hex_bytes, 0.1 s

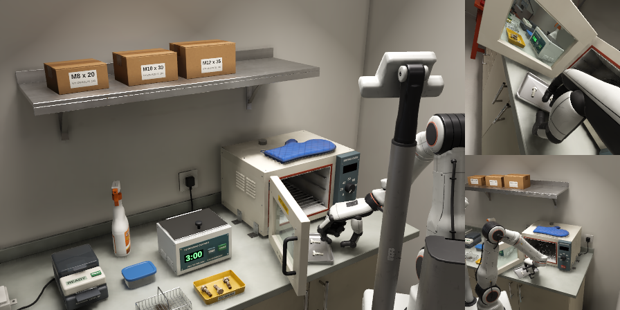R 357 873 1400, -19 98 3, -97 -20 17, 14, tips 24 41 155, 25 92 157, 9 61 105, -14 57 94, -30 56 85. Camera 906, 0 35 94, 100 1 0

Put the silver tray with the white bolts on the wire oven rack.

7E0824814800800800E57800800800800800800800800800800800800800800800
